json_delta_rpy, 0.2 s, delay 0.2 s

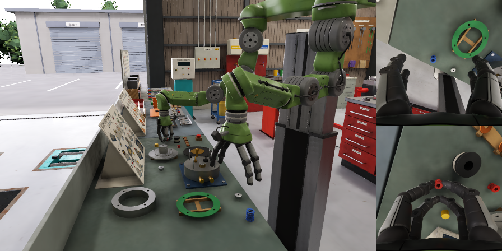R 400 -551 21, 0 0 -100, -23 97 0, 10, tips 18 -14 146, 18 12 146, -18 6 146, -18 -5 146. L 537 238 185, 0 0 -100, 15 -99 0, 126, tips 18 74 147, 18 -74 147, -18 -74 147, -18 74 147. Base. Camera 996 768 519, -48 -83 -28, -87 50 -1

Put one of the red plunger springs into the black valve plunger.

{"right": {"position": {"x": 0.8, "y": 45.4, "z": 12.5}, "rotation": {"roll": -0.2, "pitch": -0.2, "yaw": 11.2}, "grip": 0.00}}
